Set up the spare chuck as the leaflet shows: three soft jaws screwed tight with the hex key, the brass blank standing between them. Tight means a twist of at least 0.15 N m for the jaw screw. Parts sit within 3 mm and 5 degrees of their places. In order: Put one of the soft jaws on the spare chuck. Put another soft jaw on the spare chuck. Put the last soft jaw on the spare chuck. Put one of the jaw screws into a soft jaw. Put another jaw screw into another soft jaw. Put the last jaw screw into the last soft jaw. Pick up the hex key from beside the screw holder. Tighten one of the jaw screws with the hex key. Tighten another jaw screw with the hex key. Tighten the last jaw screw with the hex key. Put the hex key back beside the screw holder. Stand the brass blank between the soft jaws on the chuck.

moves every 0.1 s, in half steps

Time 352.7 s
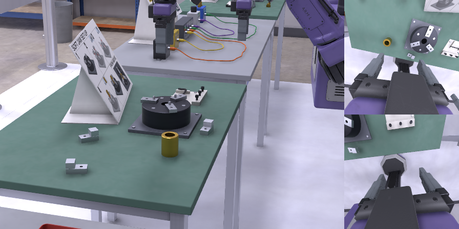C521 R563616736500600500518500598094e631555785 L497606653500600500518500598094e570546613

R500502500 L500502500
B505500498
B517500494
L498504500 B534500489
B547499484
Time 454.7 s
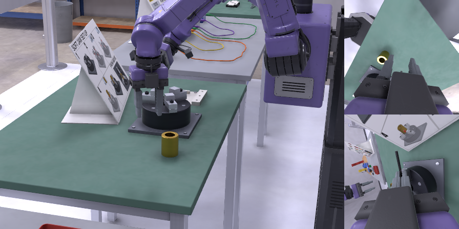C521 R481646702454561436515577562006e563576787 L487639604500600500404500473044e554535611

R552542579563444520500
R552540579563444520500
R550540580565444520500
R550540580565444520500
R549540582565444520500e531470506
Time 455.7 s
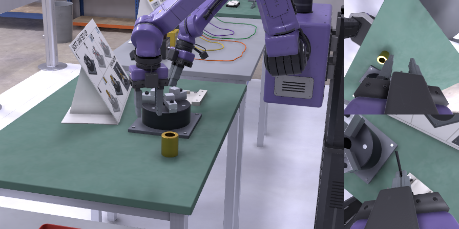C521 R501661734467592477440498580006e574567790 L487639604500600500404500473044e554535611

R545534583565444520500
R545534583565444520500
R543532582564442522500e531476500
R542532580564442522500e531486506
R538532573561446521500e526498514
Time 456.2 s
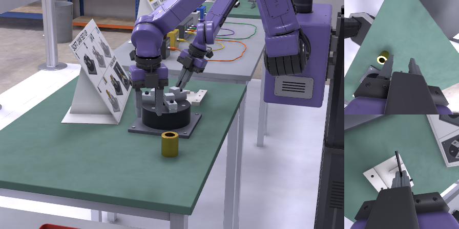C521 R509667750458591503419461543006e579563790 L487639604500600500404500473044e554535611

R530536556548458516500
R521538538532474510500
R511542520
R505542509507494502500
R501532504
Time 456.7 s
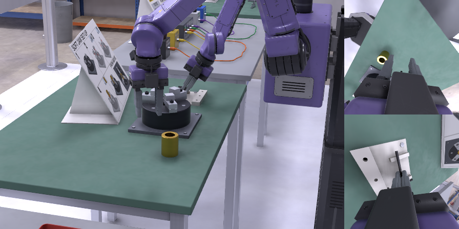C521 R513674756451587512416450522006e579567793 L487639604500600500404500473044e554535611

hold
hold
hold
hold
R502506499501500498515 L520522536500500500534
R502506499501500498511 L540542572
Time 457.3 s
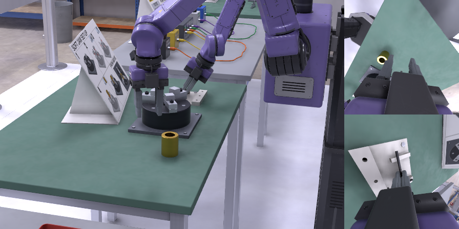C521 R512675757451586511417449522010e578569794 L487639605500600500404500473058e554535611

L559560604
R502502499 L566568615
R510488499 L562574608
R518470497499500498500 L553576589
R520450497497500482500e540430471 L536558559
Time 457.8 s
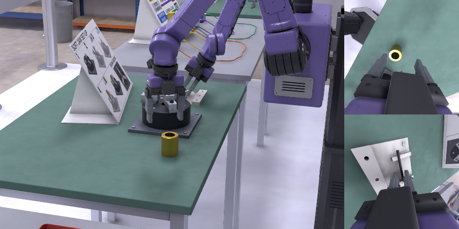C521 R514673757452587512416450522017e579567794 L498651625500600499404500473078e554535623

R516432498493500467500e543420459 L521536532
R512420497489502451500e544436470
R509412494487502443500e538462486
R510408489483500438500
R511408489481498437500
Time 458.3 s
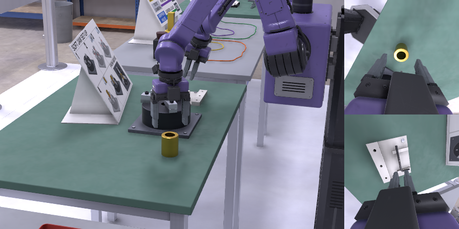C521 R516658757478597508406476525017e586558789 L501655629500600500404500473078e552536625

R511428489482498449500
R508454490 L500502500
hold
R501494496
hold
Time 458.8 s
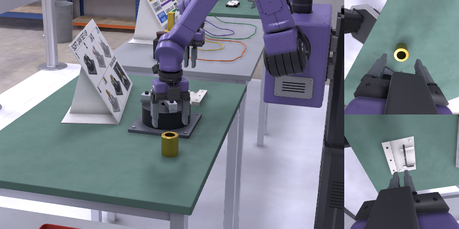C521 R518649755500600500403500525017e585557788 L501655629500600500404500473078e552536625

hold
L498522501
L499542502
L499558502
L499562502
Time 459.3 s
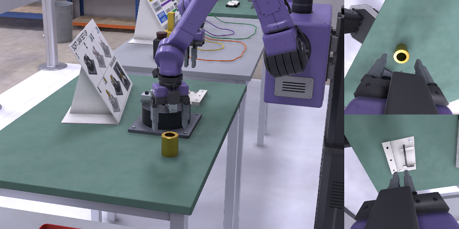C521 R518649755500600500403500525017e585557788 L501660629500600500404500473078e548537625

L500550500
L500534500
hold
hold
hold
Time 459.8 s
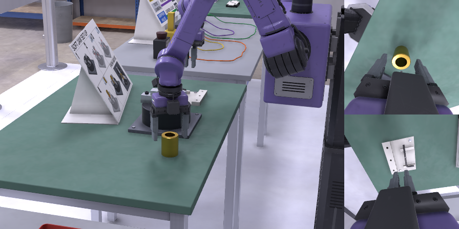C521 R518649755500600500403500525017e585557788 L501666629500600500404500473078e543540626

L500504500500500500460
L500504500500500500460
L502504499500500500460
L500502500500500500490
L499502498500500500490
L500502500500500500490
